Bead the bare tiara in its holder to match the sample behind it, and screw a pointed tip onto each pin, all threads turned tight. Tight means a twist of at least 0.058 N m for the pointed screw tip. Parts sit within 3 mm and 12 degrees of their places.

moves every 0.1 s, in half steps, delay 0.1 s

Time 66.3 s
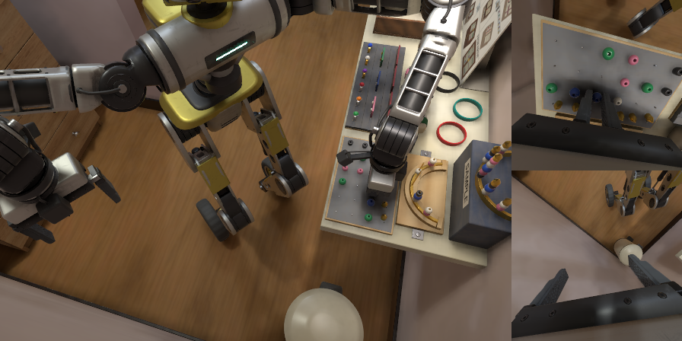C561 R419640305500600500583500556110e362605345 L556701341500600500529500596017e585623403

L523422507
L546416515
L565422521
L581442523
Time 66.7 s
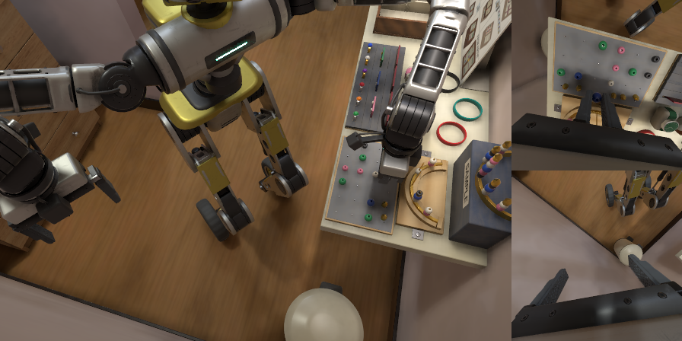C561 R419640305500600500583500556110e362605345 L561686343500600499530500596017e586616409

L587464525
L575494523
L556516517
L531524509
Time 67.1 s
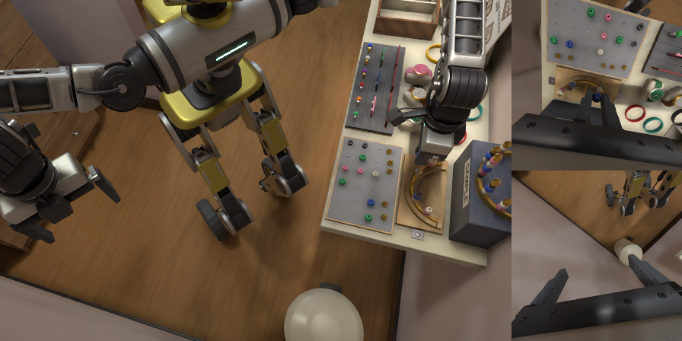C561 R419640306500600500583500556110e362605345 L578678348500600499530501596017e589616419

L512522503
hold
L502504501
hold
